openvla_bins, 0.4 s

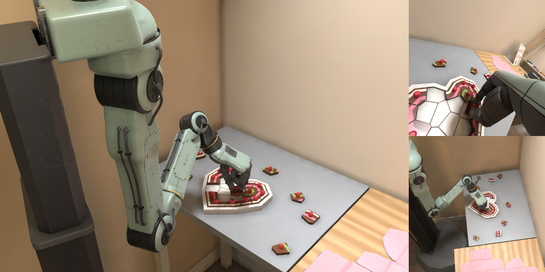R 103 160 1373, 4 86 52, 98 7 -19, 1, tips 20 41 148, 22 69 150, 8 54 76, -13 51 68. Camera 1719, -4 -85 -52

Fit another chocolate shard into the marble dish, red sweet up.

129 141 136 128 133 131 1 128 128 128 128 128 128 128 128 128 128 128 128
